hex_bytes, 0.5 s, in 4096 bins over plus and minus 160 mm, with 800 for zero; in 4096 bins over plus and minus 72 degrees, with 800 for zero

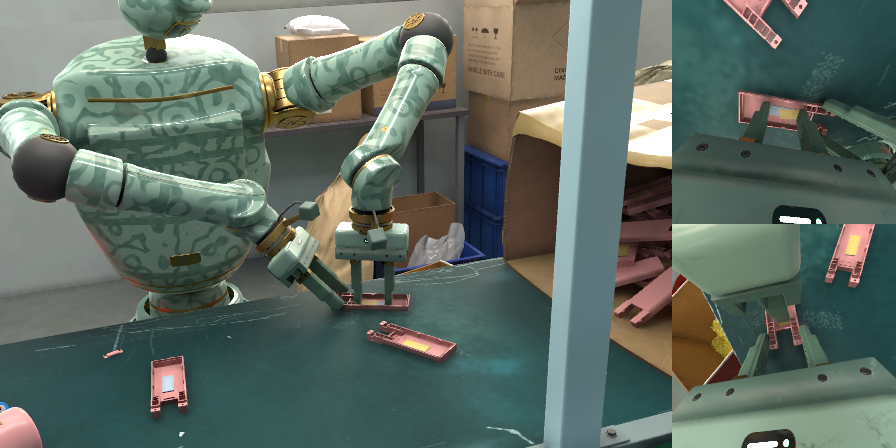R -23 464 968, 69 72 -10, -15 0 -99, 43. L 35 465 956, -2 100 0, -98 -2 19, 38. Camera 481, -2 33 94, 100 5 0

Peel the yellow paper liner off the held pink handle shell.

800800800800800800B2D80379F801800800800A6B
